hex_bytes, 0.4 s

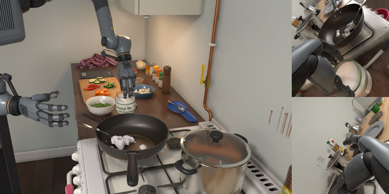R -255 374 802, 90 -1 43, 43 0 -90, 96, tips 17 -31 110, 31 124 112, 6 125 112, -20 125 109. L -80 476 1145, 1 100 0, -34 0 94, 69, tips 16 0 125, 27 -85 125, 6 -86 125, -14 -43 57. Camera 627, 1 40 92, 100 -3 0

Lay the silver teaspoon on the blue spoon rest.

8007FF80180180080000080080080080080080080080080080080080076291297681D814AE36F5800800800800800800800800800800800800
